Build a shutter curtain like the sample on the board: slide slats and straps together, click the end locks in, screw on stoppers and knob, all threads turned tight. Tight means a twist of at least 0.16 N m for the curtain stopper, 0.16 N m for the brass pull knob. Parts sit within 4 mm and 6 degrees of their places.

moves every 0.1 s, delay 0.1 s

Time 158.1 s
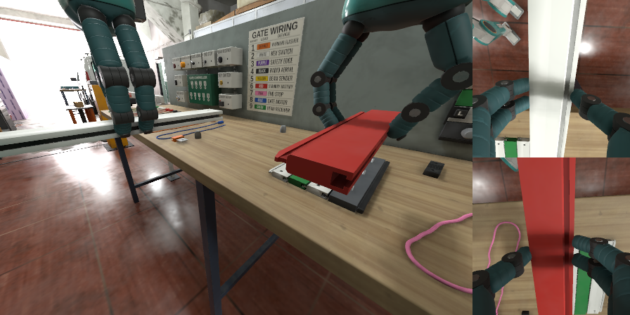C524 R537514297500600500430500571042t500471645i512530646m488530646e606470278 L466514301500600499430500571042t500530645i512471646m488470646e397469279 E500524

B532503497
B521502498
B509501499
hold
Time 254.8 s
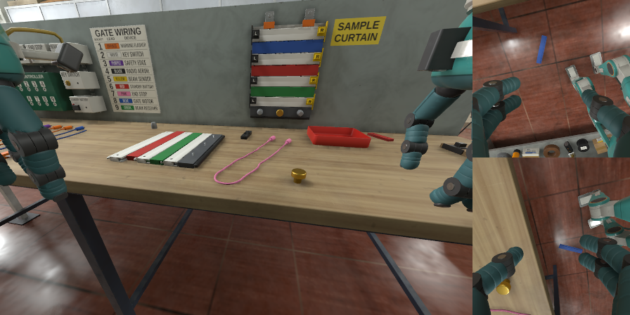C524 R555527290500600500469500405063t500459646i512540646m488539647e621470259 L445527288500600500591500458069t500544645i512457647m488457647e375475257 E500524

B468538481
B468538482
B468538482
B468537482
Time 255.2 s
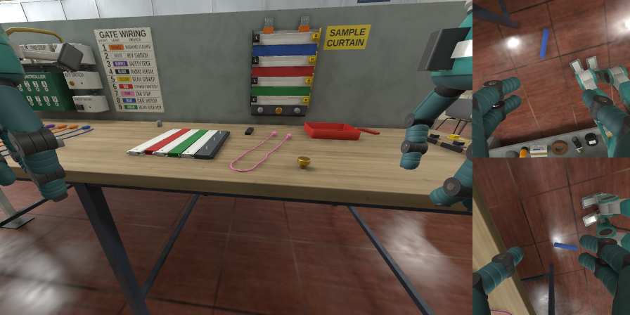C524 R555527290500600500468500405063t500459646i512540646m488539647e621470258 L445527288500600500591500458069t500544645i512457647m488457647e375475257 E500524

B470536483
B471535484
B472533484
B474530485
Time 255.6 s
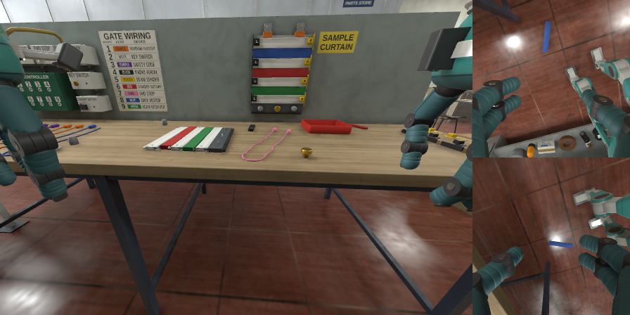C524 R555527290500600500468500405063t500459646i512540646m488539647e621470259 L445527288500600500591500458069t500544645i512457647m488457647e375475257 E500524

B477527486
B479524488
B482521490
B485518492
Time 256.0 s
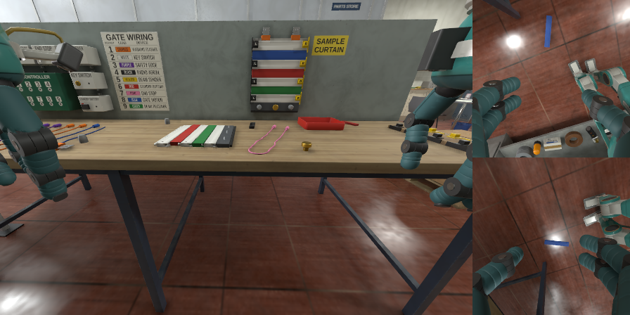C524 R555527290500600500468500405063t500459646i512540646m488539647e622470260 L445527288500600500591500458069t500544645i512457647m488457647e376475258 E500524

B488514493
B492510495
B495506497
hold
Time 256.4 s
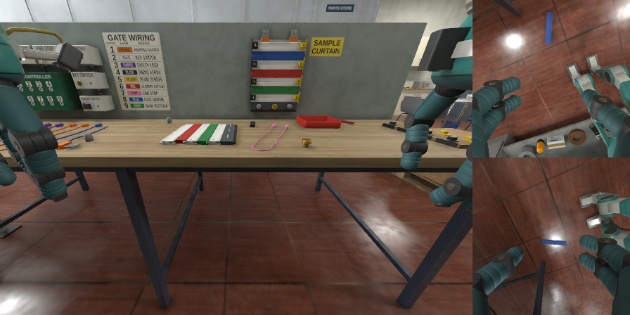C524 R555527290500600500468500405063t500459646i512540646m488539647e623470261 L445527288500600500591500458069t500544645i512457647m488457647e377475258 E500524

hold
R501502500 L501502500
R500511500 L500511500
R500523500 L500523500
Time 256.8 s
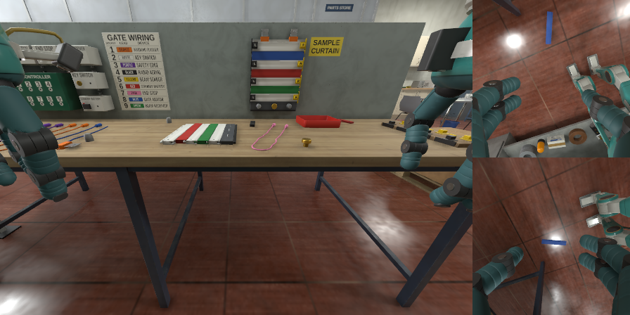C524 R555528290500600500468500405063t500459646i512540646m488539647e622471261 L445528288500600500591500458069t500544645i512457647m488457647e377476258 E500524

R500537501 L500536501
R500547501 L501546502
R500552501 L501552502
R500553501 L501553502
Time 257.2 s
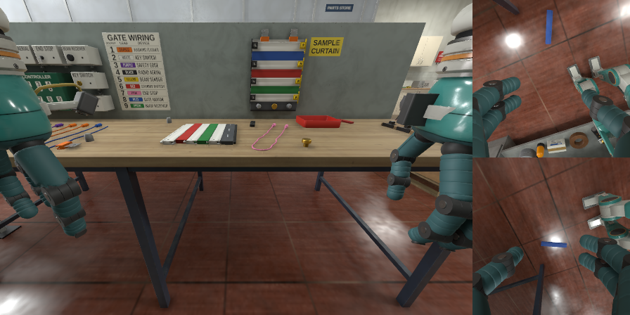C524 R555548290500600499469499405063t500459646i512540646m488539647e622481261 L445548289500600500591500458069t500544645i512457647m488457647e377486257 E500524

R500554500 L500553501
R500553500e495526499 L500553501
R500554501 L501554501
R500553501 L501553502
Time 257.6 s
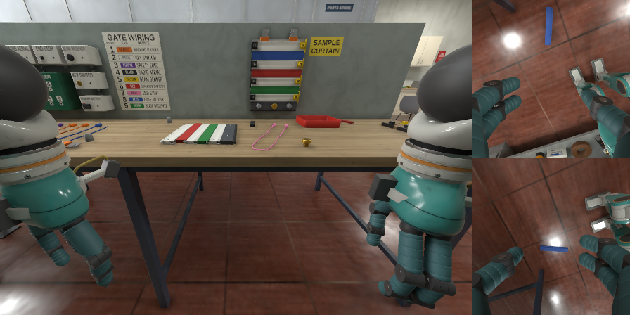C524 R555569290500600499469499405063t500459646i512540646m488539647e619494261 L445569289500600500591500458069t500544645i512457647m488457647e380499256 E500524

R500550500 L501550502500499500500
R500546500 L501546501
R500535500 L501535501
R500523500 L500523500
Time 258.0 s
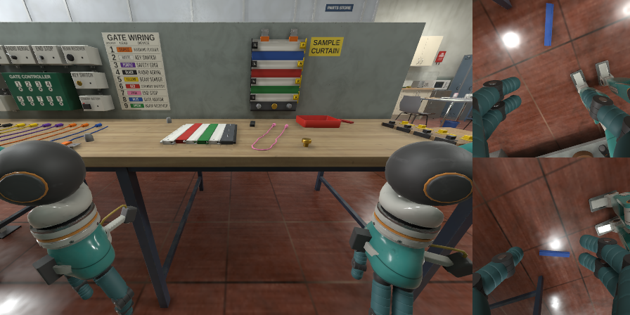C524 R555592291500600499469499405063t500459646i512540646m488539647e615505260 L445592290500600499591500458069t500544645i512457647m488457647e384510255 E500524

R500511500 L500510500
hold
L500500500
hold
